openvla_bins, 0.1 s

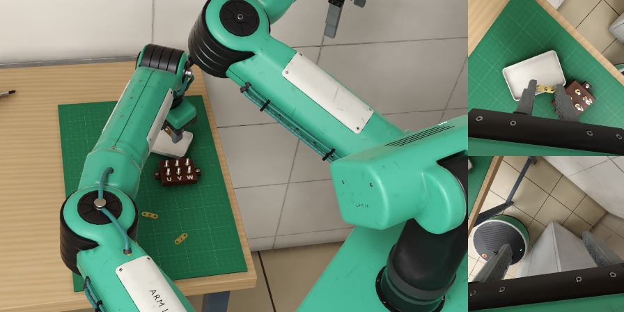R 206 -261 1439, -10 67 73, 54 -58 61, 110. L -122 -50 1491, -1 47 88, 68 65 -34, 29. Camera 1969, 10 -67 -73

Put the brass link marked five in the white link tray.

128 128 128 128 128 128 255 126 128 133 130 124 117 58
